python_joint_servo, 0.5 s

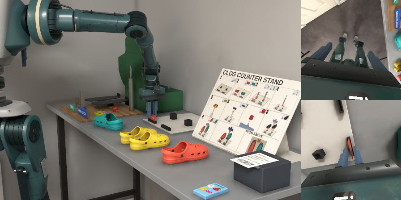R joints 84 76 -126 77 -80 49 -38, 370 -551 841, 1 1 -100, -58 81 0, 18. L joints 107 24 -100 132 -81 78 -75, 271 51 1077, 0 0 -100, 0 -100 0, 110. Torso joints 491. Base. Camera -1426 -807 1294, 97 14 -21, 14 -99 -1
right.servo_j([1.463, 1.319, -2.199, 1.340, -1.391, 0.847, -0.660])
right.gripper.move(0.018)
left.servo_j([1.861, 0.427, -1.745, 2.304, -1.407, 1.358, -1.304])
left.gripper.move(0.110)
torso.move(0.491)
base.move(0.000, 0.000, 0.000)

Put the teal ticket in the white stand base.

right.servo_j([1.580, 1.353, -2.147, 1.545, -1.545, 0.995, -0.438])
right.gripper.move(0.021)
left.servo_j([1.860, 0.429, -1.746, 2.302, -1.407, 1.358, -1.307])
